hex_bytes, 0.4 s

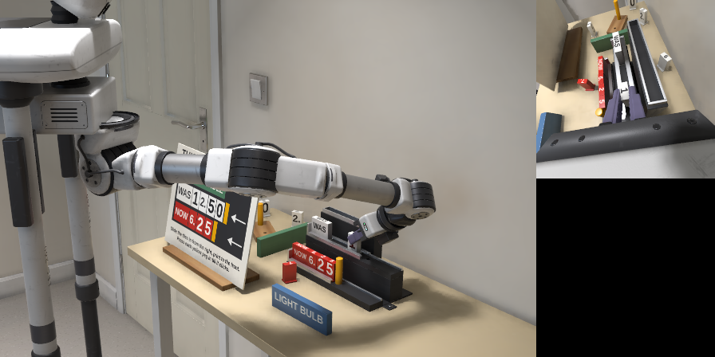R 200 644 1542, -47 63 62, 80 0 60, 13. Base. Camera 753, 0 31 95, 100 0 0

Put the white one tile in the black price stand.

9947FD9F7800800800FF1800800800
